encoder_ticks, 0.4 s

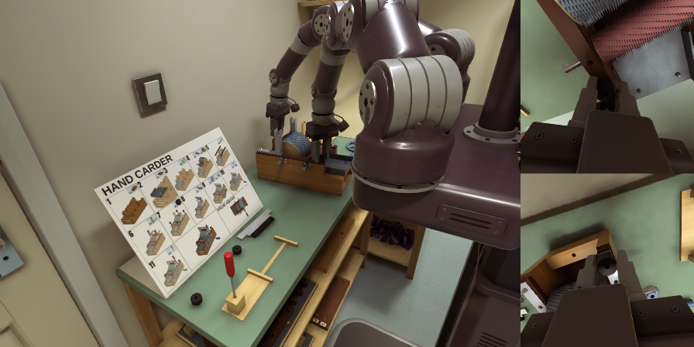R joints 15 65 10 60 0 37 -10, 597 -327 146, 13 -3 -99, -9 -100 2, 28. L joints -54 54 28 56 -1 41 21, 355 -213 138, 1 1 -100, -57 -82 -1, 27. Torso joints 820. Base. Camera -3 624 581, 52 -71 -48, -83 -56 -7
2214,2791,2161,2730,2052,2469,1937,28,1431,2666,2369,2685,2034,2519,2282,27,820,0,0,2048

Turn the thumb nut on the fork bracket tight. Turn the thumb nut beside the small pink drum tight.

2201,2791,2162,2728,2047,2467,1954,27,1443,2661,2371,2690,2037,2511,2267,27,820,0,-1,2047
